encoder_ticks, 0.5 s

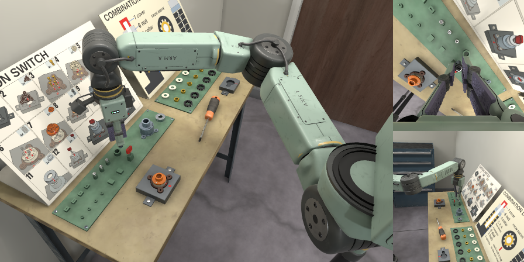R joints 55 102 -82 95 -78 96 -9, 749 -57 911, 1 0 -100, 77 -64 1, 13. Torso joints 610. Base. Camera 359 332 1457, 28 -65 -71, -90 -43 4
2674,3209,1111,3128,1164,3141,1946,13,610,0,0,2048

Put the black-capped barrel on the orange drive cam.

2785,3238,1171,3359,1238,3132,2290,0,611,0,0,2048
